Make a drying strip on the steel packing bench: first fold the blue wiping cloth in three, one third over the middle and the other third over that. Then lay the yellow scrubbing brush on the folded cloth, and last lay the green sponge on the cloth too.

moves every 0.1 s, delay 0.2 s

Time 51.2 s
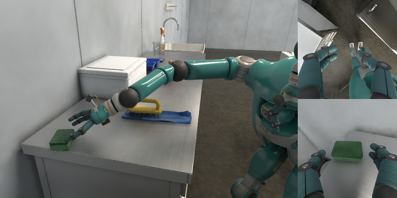C523 R428602422412544484482500598111t500435646i512564647m488564646e531566484 L593581377500600500466500594050t500534645i512467647m488468646e644542326

R491512499
R495508499
hold
hold
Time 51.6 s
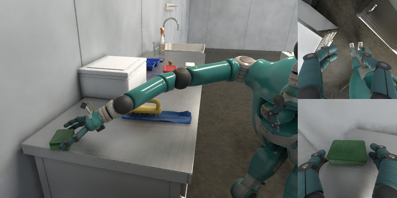C523 R423608421412544484483500598111t500435646i512564647m488564646e534571476 L593581377500600499466500594050t500534645i512467647m488468646e644542326

hold
Rt500505500i500496500m500495500
Rt500513500i500489500m500487500
Ri500489500m500487500
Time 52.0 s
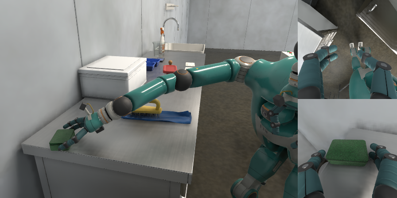C523 R423608421411544485483500598111t500435646i512564647m488563646e534572475 L593581377500600500466500594050t500534645i512467647m488468646e644542326

Ri500489500m500489500
Rt500504500i500496500
Rt500505500i500495500
Rt500498500i500499500m500498500
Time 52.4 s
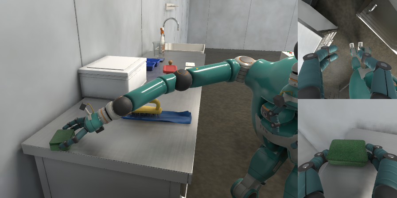C523 R423608421411544485483500599088t500446646i512552647m488551646e534572475 L593581377500600500466500594050t500534645i512467647m488468646e644542326

Rt500499500i500495500m500494500
Rt500501500i500495500
Ri500495500m500493500
Rt500504500i500496500
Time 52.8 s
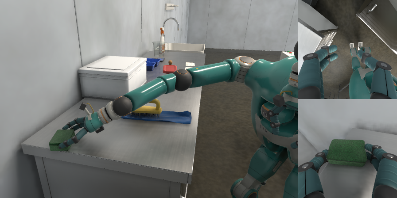C523 R423608421411544485483500598087t500445646i512549647m488549646e534572475 L593581377500600500466500594050t500534645i512467647m488468646e644542326

Rt500504500i500496500m500494500
Rt500504500i500496500
R500498500t500504500i500496500m500494500
R504490501t500505500i500496500
R508480503m500494500
R509476505i500497500
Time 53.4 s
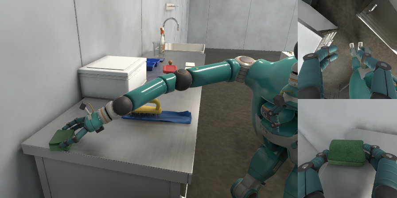C523 R423606421411544485483500598080t500447645i512545647m488545646e533570477 L593581377500600500466500594050t500534645i512467647m488468646e644542326

R509479504
R505488502
hold
hold
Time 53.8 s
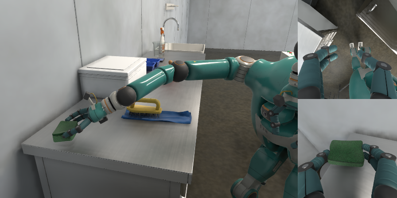C523 R427598423411544485483500599079t500448645i512543647m488544646e531564485 L593581377500600500466500594050t500534645i512467647m488468646e644542326

Rt500503500m500496500
R502498500
R507486503501498499500
R512473506501496497500
R522465511502493496500
